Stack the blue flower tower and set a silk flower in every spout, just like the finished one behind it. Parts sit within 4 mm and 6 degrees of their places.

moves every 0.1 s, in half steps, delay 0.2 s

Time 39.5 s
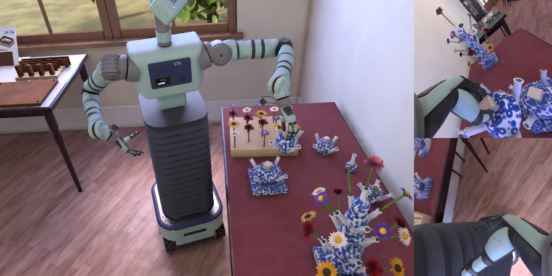C537 R405741566580523555512584447081t513490603i518589604m503590605e342696622 L570710526500600500464500593022t513479605i520444606m504444605e583657617

L430506466501536502500
L452518479500526500500
L476524490498514501500
L491516498498506501500
L497506503
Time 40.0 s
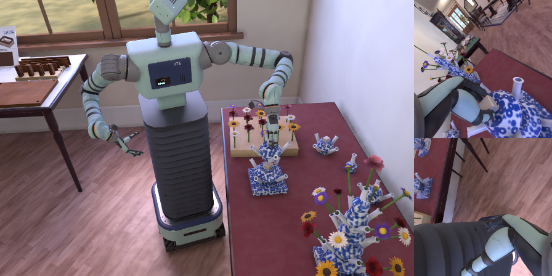C537 R405741566580523555512584447081t513490603i518589604m503590605e342696622 L554714517500600500494500600022t513479605i520444606m504444605e581668608

hold
hold
hold
hold
hold
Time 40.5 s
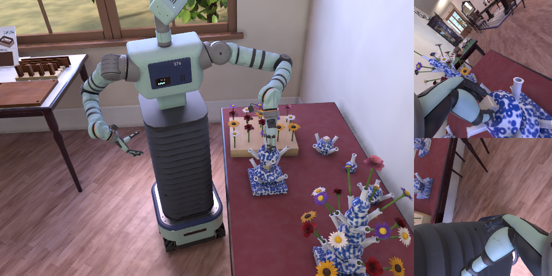C537 R405741566580523555512584447081t513490603i518589604m503590605e342696622 L553716517500600500495500600022t513479605i520444606m504444605e581669608

L499492504
hold
hold
hold
L499496502
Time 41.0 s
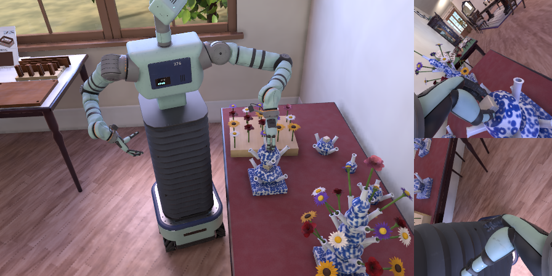C537 R405741566580523555512584447081t513490603i518589604m503590605e342696622 L553716517500600500495500600022t513479605i520444606m504444605e581669609

L498500501
L498502501
L498502501
L499504502
L499504502
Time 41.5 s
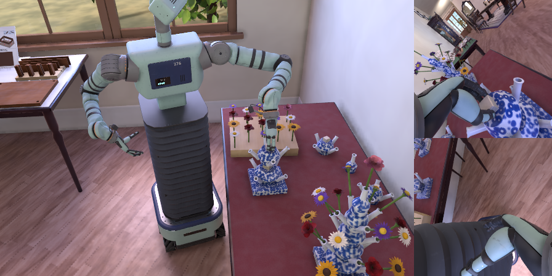C537 R405741566580523555512584447081t513490603i518589604m503590605e342696622 L554717517500600500495500600022t513479605i520444606m504444605e581670609

L499504502
L497504503
L496504501
L498504501
L499504502
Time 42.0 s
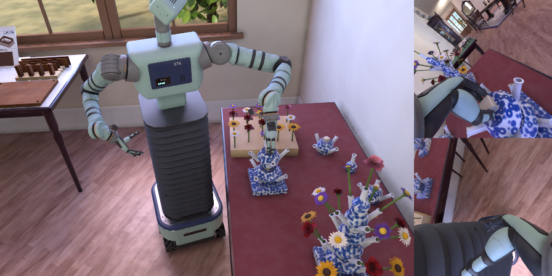C537 R405741566580523555512584447081t513490603i518589604m503590605e342696622 L553720517500600500495500600022t513479605i520444606m504444605e580672609

L499506502
L499506502
L499504502
L499504502
L498504501
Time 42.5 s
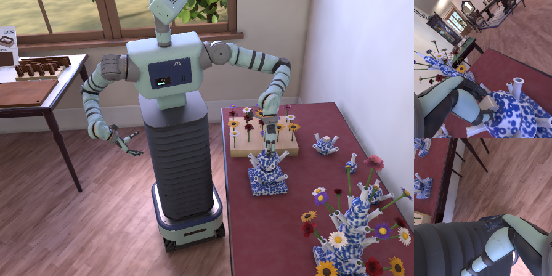C537 R405741566580523555512584447081t513490603i518589604m503590605e342696622 L553723517500600500495500600022t513479605i520444606m504444605e580674609

L498504501
L499504502
L499504502
hold
hold
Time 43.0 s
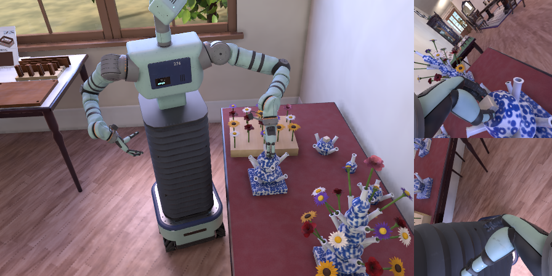C537 R405741566580523555512584447081t513490603i518589604m503590605e342696622 L553725517500600499495501600022t513479605i520444606m504444605e579675609

L499504502t502482495i498510497m501508497
Lt500498500i500501500m500501500
Lt500501500i500499500m500499500
Lt500502500i500498500m499499500
L499502502t500502500i500498500m499498500
Lt500502500i500498500m500498500
Lt500506499i500491499m500492499
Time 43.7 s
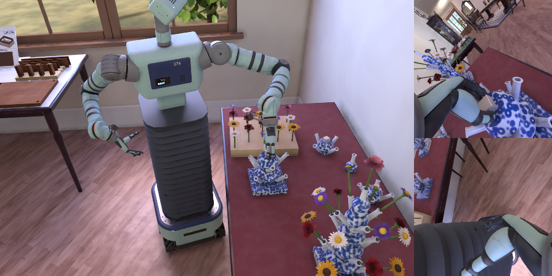C537 R405741566580523555512584447081t513490603i518589604m503590605e342696622 L553726517500600500495500600027t512482605i520442606m504442606e579675609

Lt500506500i500489499m501492500
Li500489499m501494500
Li500496500m501498500
Lt501501500i500501500
Li500503500
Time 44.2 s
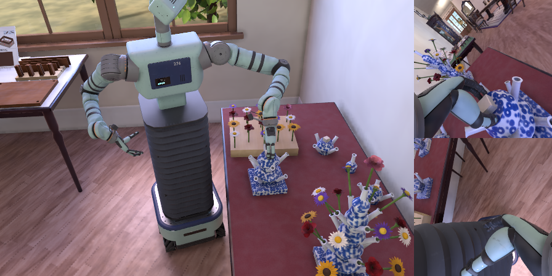C537 R405741566580523555512584447081t513490603i518589604m503590605e342696622 L553726517500600500495500600042t512487605i520431605m505434605e579675609

L501490502
L501476502t501500500
L502458499500498500500
L510444497
L535442492500496500500
L569454486500492500500
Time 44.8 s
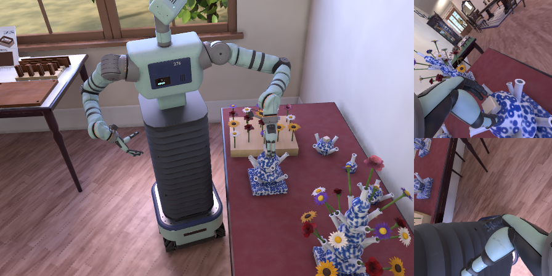C537 R405741566580523555512584447081t513490603i518589604m503590605e342696622 L554720517500600500494500600041t513487605i520434605m505434605e581670609

L594470485500488500500
L605482488500488500500
L606490498500490500500e501494510
L604496507500488500500
L603500518499488498500
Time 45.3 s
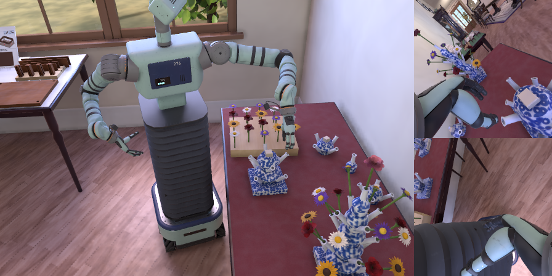C537 R405741566580523555512584447081t513490603i518589604m503590605e342696622 L576711514499600500486500599041t513487605i520434605m505434605e582663610

L602502528499488498500
L597504540501488498500
L592506550501488498500
L586508560499488498500
L578510569499490498500
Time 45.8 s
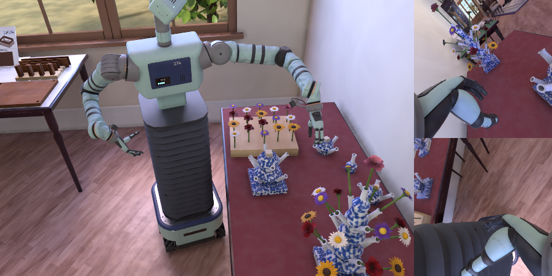C537 R405741566580523555512584447081t513490603i518589604m503590605e342696622 L604713522499600501475499597041t513487605i520434605m505434605e582661616

L571510577499490498500
L562512584500488500500
L553514589502488499500
L544518593502488499500
L536524594502490499500
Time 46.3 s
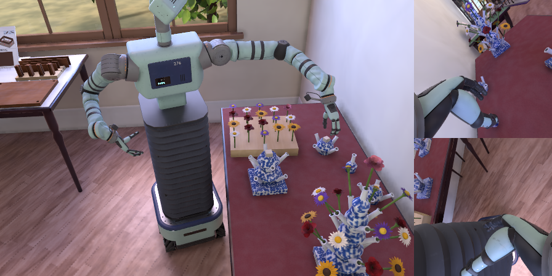C537 R405741566580523555512584447081t513490603i518589604m503590605e342696622 L624717543499600500465500594041t513487605i520434605m505434605e581657628

L529532593502490499500
L520538575500490500500
L510542541500494500500
L503534516
L499516502502498499500
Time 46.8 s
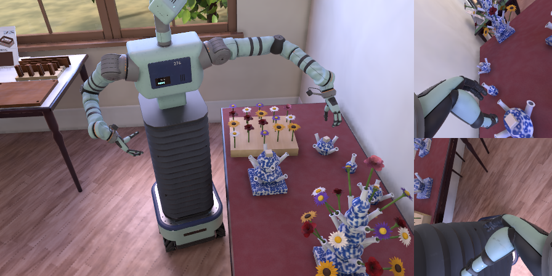C537 R405741566580523555512584447081t513490603i518589604m503590605e342696622 L632726566499600500457500590041t513487605i520434605m505434605e578659639

L498504499
hold
hold
hold
hold
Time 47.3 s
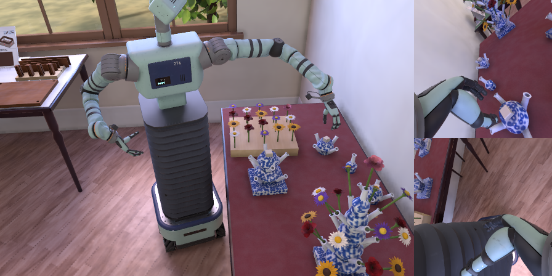C537 R405741566580523555512584447081t513490603i518589604m503590605e342696622 L633730567499600501456499590041t513487605i520434605m505434605e578661639

hold
L497496497
hold
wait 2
L498524499t500499500
L498554499498502499500t500493499i500503500m500503499
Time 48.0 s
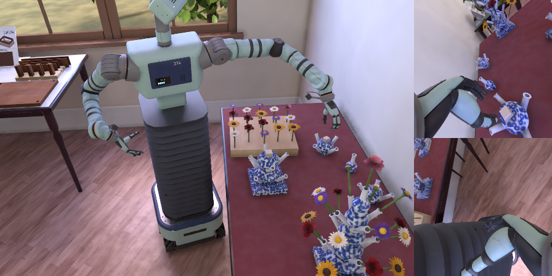C537 R405741566580523555512584447081t513490603i518589604m503590605e342696622 L632730567499600501456499590041t513487605i520434605m505434605e578661638

L499564498t500498500i500502500m500502500
L499562498t500495500i500502500m500503500
L498550499t500489498i499506499m500506499
L498534501t500499500i500501500m500501500
L498518501t500503500m500499500
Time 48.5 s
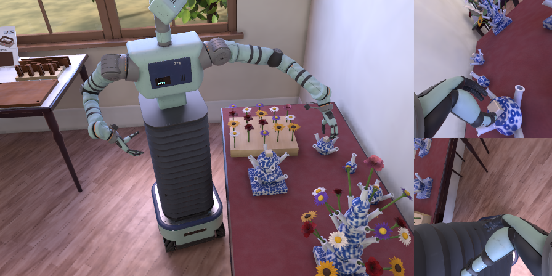C537 R405741566580523555512584447081t513490603i518589604m503590605e342696622 L632746566499600500457500590032t513481604i520437605m505438605e576675635

L498508501t499507501m500497501
hold
L498498501t500502500
hold
hold
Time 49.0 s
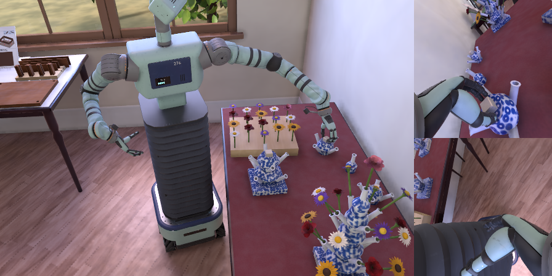C537 R405741566580523555512584447081t513490603i518589604m503590605e342696622 L632750566500600499456500590036t513485604i520437605m505437605e575677634

Lt500497500i500502500m500503500
Lt500495500i500504500m500505500
Li500504500m500505500
Lt500496500i500504500m500505500
Lt500496500i500504500m500505500
Li500504500m500505500
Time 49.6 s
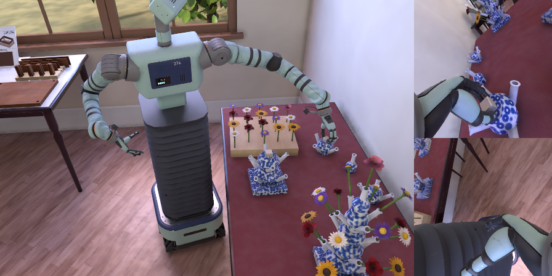C537 R405741566580523555512584447081t513490603i518589604m503590605e342696622 L632750566500600500456500590027t513480604i520441605m505442605e575677634

Lt500496500i500504500m500505500
Lt500501500i500504500m500501500
Li500502500m500500499
Lt501489497i499504499m500506497
Lt502476492i499509497m500512495
Lt503469488i498514495m499516493
L498494499
L498482499i498514495m499516493
